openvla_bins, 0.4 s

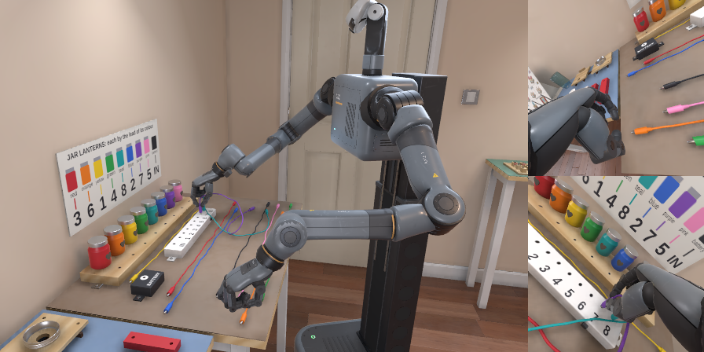R -237 104 1424, -8 94 32, -100 -8 0, 0, tips 25 44 121, 25 62 124, 6 44 75, -13 40 67. L -52 305 860, -1 95 31, 98 -5 19, 8, tips 17 -29 108, 25 -63 109, 6 -44 75, -13 -40 67. Base. Camera 617, 1 -95 -31

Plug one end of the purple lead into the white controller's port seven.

128 129 128 128 128 129 0 127 129 128 128 128 128 128 128 128 128 128 128 128 128 128 128 128 128 21 128 128 128 128 128 128 128 128 128 128 128 128 128 128 128
